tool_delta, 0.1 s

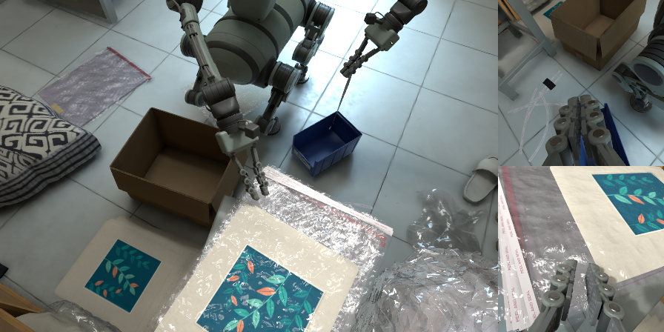R 22 730 369, 37 63 -68, -88 0 -47, 14. L 302 757 792, -61 72 -33, -48 0 88, 1. Camera 1227, 0 86 51, 100 0 0

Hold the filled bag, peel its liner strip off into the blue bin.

R495501503500499500501 L492500508500500500499
